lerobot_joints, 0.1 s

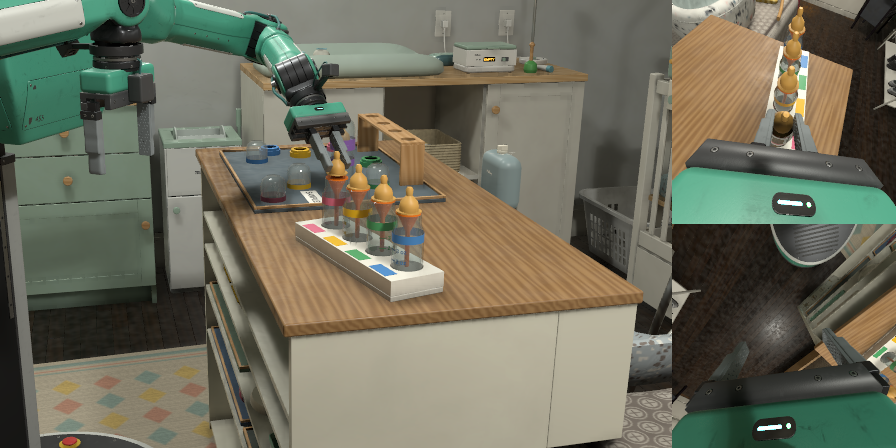R joints 90 65 -80 132 -83 98 -112, 421 -271 1097, 0 0 -100, 0 100 0, 110. L joints 58 66 -74 126 -130 41 28, 558 205 994, 58 -48 -66, -65 -76 -1, 29. Torso joints 691. Base. Camera 1116 -1316 1385, -33 90 -30, 94 35 1
{"right_j1.pos": 90.2, "right_j2.pos": 64.5, "right_j3.pos": -80.0, "right_j4.pos": 131.7, "right_j5.pos": -83.1, "right_j6.pos": 97.5, "right_j7.pos": -112.3, "right_grip.pos": 100, "left_j1.pos": 57.8, "left_j2.pos": 66.4, "left_j3.pos": -73.8, "left_j4.pos": 126.0, "left_j5.pos": -129.8, "left_j6.pos": 41.0, "left_j7.pos": 28.0, "left_grip.pos": 26, "t1.pos": 691.2, "forward.pos": 0.0, "left.pos": 0.0, "turn_left.pos": 0.0}

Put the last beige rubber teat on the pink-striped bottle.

{"right_j1.pos": 90.2, "right_j2.pos": 64.5, "right_j3.pos": -80.0, "right_j4.pos": 131.7, "right_j5.pos": -83.1, "right_j6.pos": 97.5, "right_j7.pos": -112.3, "right_grip.pos": 100, "left_j1.pos": 57.8, "left_j2.pos": 66.3, "left_j3.pos": -73.8, "left_j4.pos": 125.9, "left_j5.pos": -129.8, "left_j6.pos": 40.9, "left_j7.pos": 28.0, "left_grip.pos": 35, "t1.pos": 691.2, "forward.pos": 0.0, "left.pos": 0.0, "turn_left.pos": 0.0}
